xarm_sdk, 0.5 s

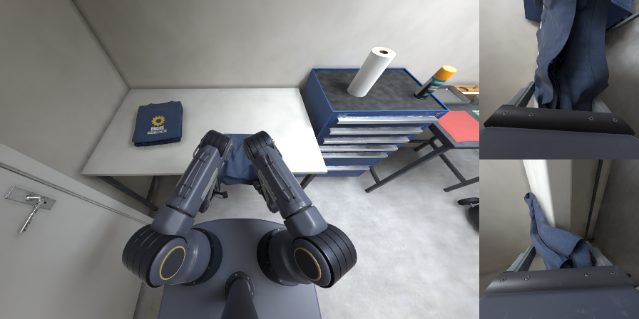R 461 -80 815, 89 37 -27, -29 0 -96, 96. L 461 93 815, 89 -38 -27, -30 0 -96, 96. Base. Head 0 57. Camera 43 0 1587, 54 0 -84, 0 -100 0
right.set_servo_cartesian([460.8, -80.4, 814.8, -106.0, 6.2, -68.9])
right.set_gripper_position(743)
left.set_servo_cartesian([461.1, 93.4, 814.6, -106.0, -6.3, -111.2])
left.set_gripper_position(739)
base.move(0.0, 0.0, 0.0)
head.move(0.0, 57.3)

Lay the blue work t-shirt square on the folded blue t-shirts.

right.set_servo_cartesian([434.9, -80.1, 825.8, -105.9, 6.3, -68.9])
right.set_gripper_position(444)
left.set_servo_cartesian([434.9, 92.6, 825.6, -105.9, -6.2, -111.1])
left.set_gripper_position(441)
